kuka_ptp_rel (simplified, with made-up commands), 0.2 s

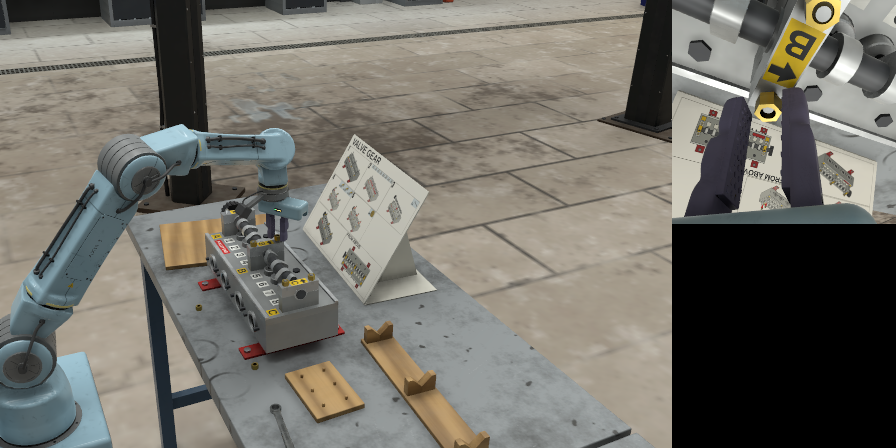R joints 6 30 25 77 -39 91 -46, 601 94 185, -1 0 -100, -62 79 1, 20. Torso joints 439. Base. Camera 83 -1295 922, 39 81 -43, 90 -43 1

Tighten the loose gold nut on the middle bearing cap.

PTP_REL {A1 2.62, A2 0.17, A3 3.99, A4 0.81, A5 -2.36, A6 0.06, A7 -21.28}
